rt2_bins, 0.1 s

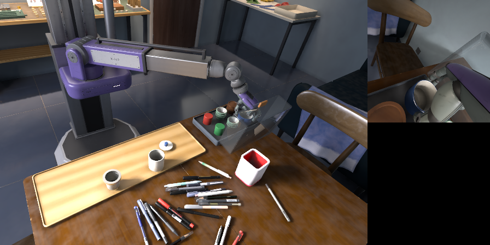R 713 535 56, -1 -1 -100, 84 55 -1, 67, tips 16 6 122, 24 88 123, 6 88 123, -7 28 65, -17 31 56. Base. Camera 1216 -217 682, -61 47 -64, 54 84 10

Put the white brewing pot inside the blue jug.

0 128 128 128 128 128 128 52 128 128 128 128 128 128 128 128 128 128 128 128 128 128 131 128 128 128
